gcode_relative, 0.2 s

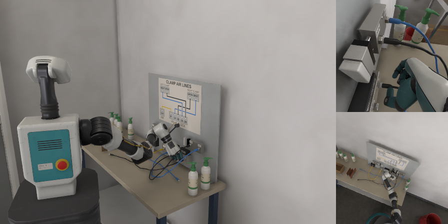R 389 -677 93, 24 -44 -87, -97 -13 -20, 14, tips 17 26 107, 17 67 108, 7 43 74, -10 40 66, -21 39 60. Base. Camera -1102 -160 809, 93 -27 -26, -28 -96 0

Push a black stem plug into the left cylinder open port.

G91 G1 X4.1 Y10.1 Z7.6 A-0.1 B-0.3 C2.2 S14.0
